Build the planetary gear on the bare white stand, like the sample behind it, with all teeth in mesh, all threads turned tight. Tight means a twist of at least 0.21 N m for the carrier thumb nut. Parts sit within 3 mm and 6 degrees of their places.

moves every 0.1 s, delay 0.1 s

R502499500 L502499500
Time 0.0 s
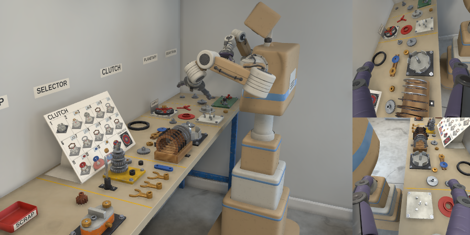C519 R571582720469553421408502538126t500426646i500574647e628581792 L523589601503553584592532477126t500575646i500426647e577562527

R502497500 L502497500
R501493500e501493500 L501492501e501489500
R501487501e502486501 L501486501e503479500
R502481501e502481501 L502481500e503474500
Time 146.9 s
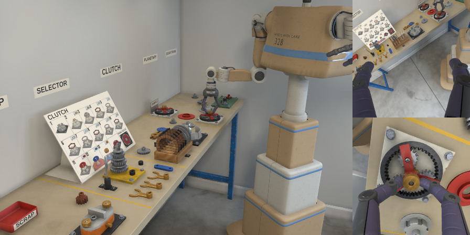C519 R555648716500600500406500533023t500480646i500520647e622591711 L647543534433553552573532561126t500575646i500426647e740505537

R501499501500558500500
R501499501500559500500
R500499501500559500500
R500499501500559500500
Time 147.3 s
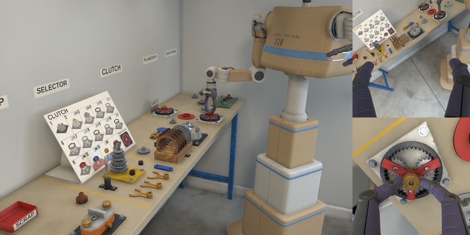C519 R555648716500600500463500593023t500480646i500520647e621591714 L647543534433553552573532561126t500575646i500426647e740505537

R501499501500559500500
R501499502500558500500
R500499502500558500500
R500499501500558500500
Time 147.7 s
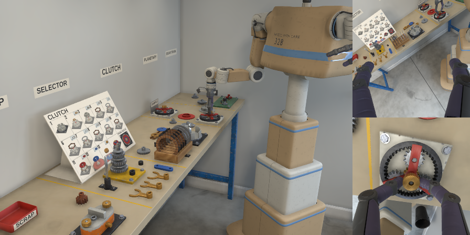C519 R555648716500600500547500588023t500480646i500520646e618590717 L647543534433553552573532561126t500575646i500426647e740505537

R501499501500558500500
R501499501500558500500
R500499502500556500500t500511496i500485495e495499503
R500499502500545500500t500504499i500495499
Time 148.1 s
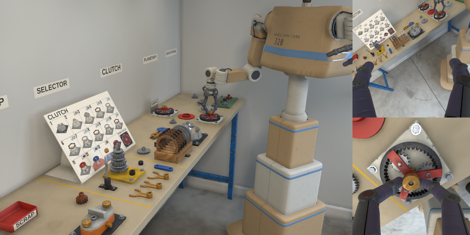C519 R555649716500600500597500523023t500480646i500520646e615590719 L647543534433553552573532561126t500575646i500426647e740505537

R501499501500530500500t500499500i500501500
R501499501500515500500t500497500i500503500e500500500
Rt500495500i500505500
Rt500495500i500506500
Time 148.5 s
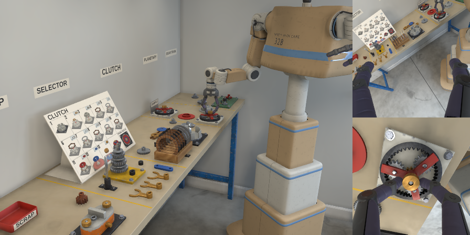C519 R556648716500600500599500484028t500477646i500522647e615589719 L647543534433553552573532561126t500575646i500426647e740505537

Ri500504500
R500499502500497500500t500499500
R500499502500486500500
R500500502500473500500
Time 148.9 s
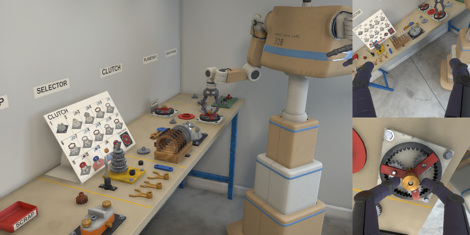C519 R555648716500600500599500488037t500473646i500526647e615590719 L647543534433553552573532561126t500575646i500426647e740505537

R501500501499457500500
R501499501499446500500
R501499501500440500500
R500499501500440500500
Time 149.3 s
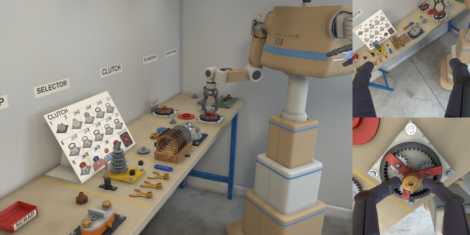C519 R555648716500600500586500552037t500473646i500526647e618590716 L647543534433553552573532561126t500575646i500426647e740505537

R500499501500439500500
R501500501500441501500
R501500501500440501500
R500499501500441500500
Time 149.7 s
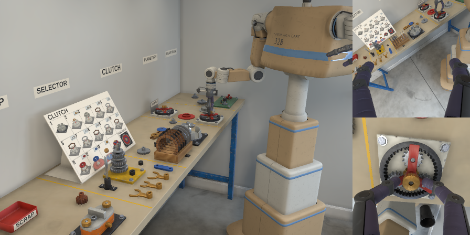C519 R556649716500600500512500599037t500473646i500526647e621591713 L647543534433553552573532561126t500575646i500426647e740505537

R500499502500441500500
R500499502499440500500
R500500501499439500500
R500500501500441500500
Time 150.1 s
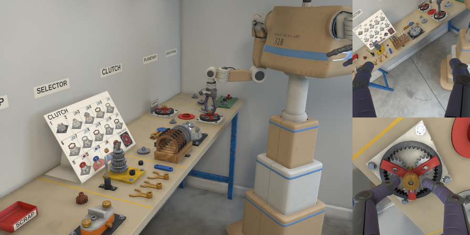C519 R555648716500600500432500573037t500473646i500526647e622591710 L647543534433553552573532561126t500575646i500426647e740505537

R500499501500440500500
R501499501500440500500
R501499502500441500500
R500499502500441500500
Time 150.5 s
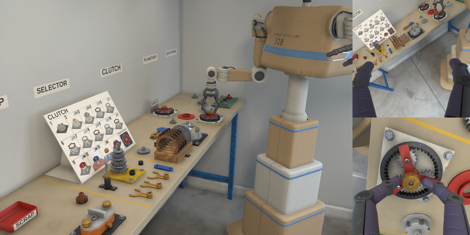C519 R556648716500600500400500493037t500473646i500526647e623591707 L647543534433553552573532561126t500575646i500426647e740505537

R500499501500440500500
R500500501500439499500
R501500501500439499500
R500499501499441500500
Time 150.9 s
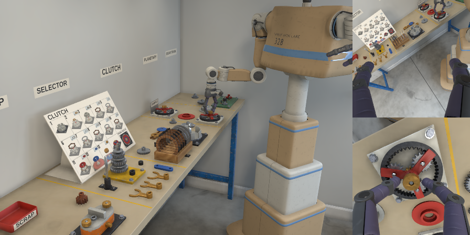C519 R555649716500600501443501418037t500473646i500526647e621591704 L647543534433553552573532561126t500575646i500426647e740505537

R500499501499440500500
R500499501500440500500
R501500501500441500500
R501499502500441500500
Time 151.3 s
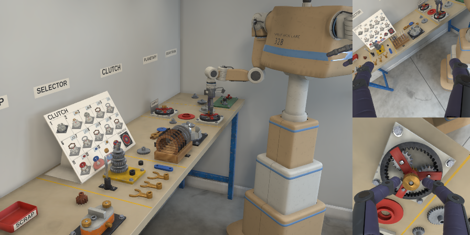C519 R555648716500600500527500404037t500473646i500526647e617590701 L647543534433553552573532561126t500575646i500426647e740505537

R501499502500439500500
R500499501500440500500
R500500501500439500500
R500499501500442500500t500506500i500494500
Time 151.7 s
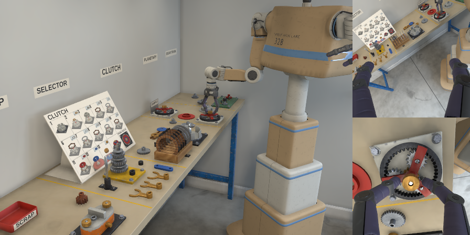C519 R555648716500600500592500460037t500473646i500526647e613590699 L647543534433553552573532561126t500575646i500426647e740505537

R500499502500455500500e496500498
R500499501500469500500t500506500
R501499502500485500500t500506500i500494500
Rt500505498i500493498
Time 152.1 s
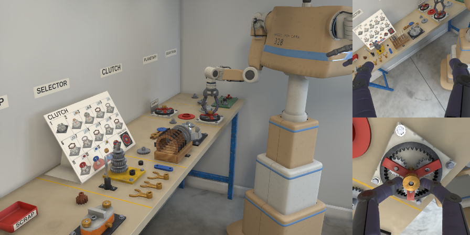C519 R555648716500600500598500518027t500478647i500522647e611590699 L647543534433553552573532561126t500575646i500426647e740505537

Rt500514494i500480492
Rt500523489i500468484
R500499501500502500500t500526488i500465482
R500499501500514500500i500465482
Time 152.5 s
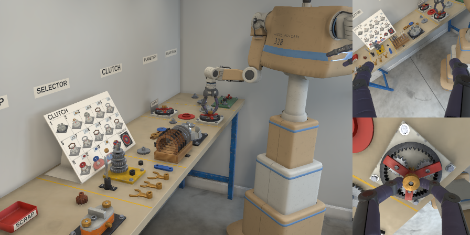C519 R555649716500600500598500518023t500480646i500519646e611590699 L647543534433553552573532561126t500575646i500426647e740505537

R501499501500528500500
R501499501500542500500
R501499501500553500500
R501499501500557500500
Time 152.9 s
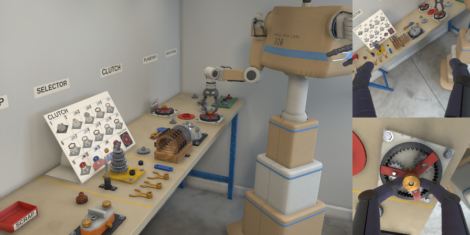C519 R555649716500600500593500463022t500480646i500519646e615590700 L647543534433553552573532561126t500575646i500426647e740505537

R501499501500559500500
R501499501500559500500
R501499501500557500500
R501499501500558501500
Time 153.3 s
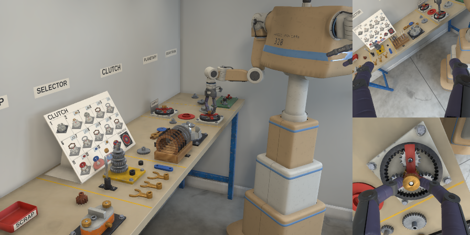C519 R555649716501600500532500405022t500480646i500519646e619591702 L647543534433553552573532561126t500575646i500426647e740505537

R501499501500558501500
R500499501500558500500
R500499502500559500500
R500499502500559500500
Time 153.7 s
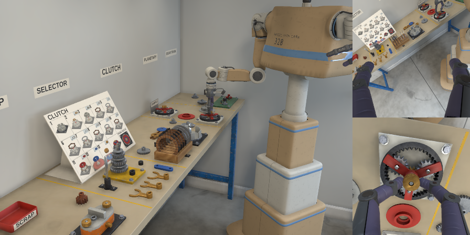C519 R555649716500600500449500414022t500480646i500519646e621591705 L647543534433553552573532561126t500575646i500426647e740505537

R501499501500558500500
R501499501500557500500
R500499502500557501500
R501499502500558501500
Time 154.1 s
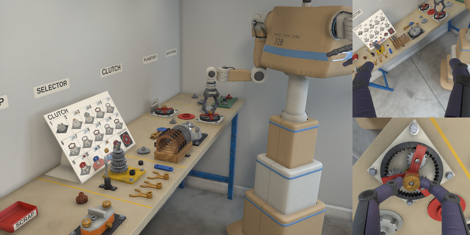C519 R555649716500600500402500482022t500480646i500519646e623591708 L647543534433553552573532561126t500575646i500426647e740505537

R501499501500559500500
R500499501500557500500
R500499502500558500500
R501499502499558500500
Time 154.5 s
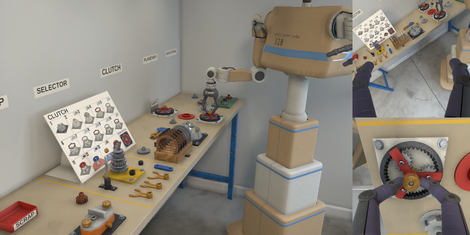C519 R555649716500600500422500563022t500480646i500519646e622591711 L647543534433553552573532561126t500575646i500426647e740505537

R501499502500556500500
R501499501500546500500
R501499502500532500500
R501499502500526500500
